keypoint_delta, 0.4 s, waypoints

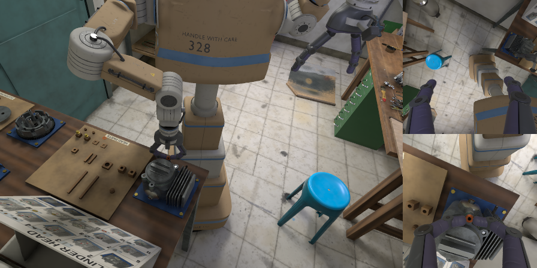R -43 703 506, 0 100 -1, 100 0 -2, 10, tips 0 -14 130, 0 12 130. L 341 305 528, 0 100 0, -100 0 -9, 126, tips 0 75 146, 0 -74 147. Base. Camera 790, 8 74 67, 99 -10 0

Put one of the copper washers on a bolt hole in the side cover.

R500500500495501499504501499t500498500i500502500 L500500500500500500500500500
